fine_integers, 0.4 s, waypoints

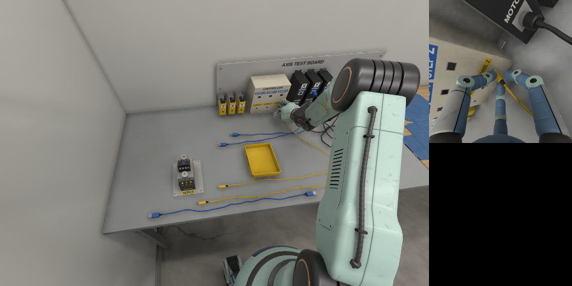R 669 -227 898, 82 2 -58, -58 0 -82, 15, tips 0 -16 147, 13 8 146, -13 8 147. Base. Head -8 54. Camera 43 200 1542, 58 -8 -81, -14 -99 0
66939,-22724,89770,-16509,16366,-8356,1456,0,-1559,14708,1330,768,14641,-1278,763,14661,0,0,0,-1399,9402

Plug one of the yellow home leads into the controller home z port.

66429,-22752,89569,-16514,16367,-8345,520,0,-1459,14608,830,515,14634,-621,365,14678,13,0,3,-1405,9400
